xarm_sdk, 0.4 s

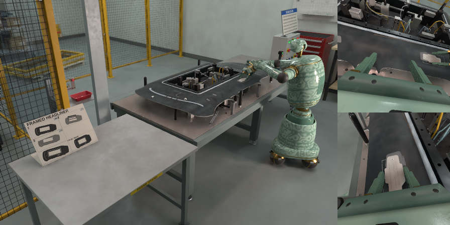R 611 175 880, 8 75 -66, 99 2 15, 52. L 491 435 1016, 76 -1 -65, 0 -100 1, 90. Base. Camera -713 2821 1872, 61 -66 -44, -74 -67 0
right.set_servo_cartesian([610.7, 174.5, 880.2, 167.3, -47.5, 100.7])
right.set_gripper_position(402)
left.set_servo_cartesian([490.7, 434.8, 1015.5, 179.1, -49.7, 0.4])
left.set_gripper_position(697)
base.move(0.0, 0.0, 0.0)

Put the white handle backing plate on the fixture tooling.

right.set_servo_cartesian([610.5, 174.1, 878.5, 167.4, -47.2, 100.6])
right.set_gripper_position(525)
left.set_servo_cartesian([490.7, 434.7, 1015.6, 179.1, -49.7, 0.4])
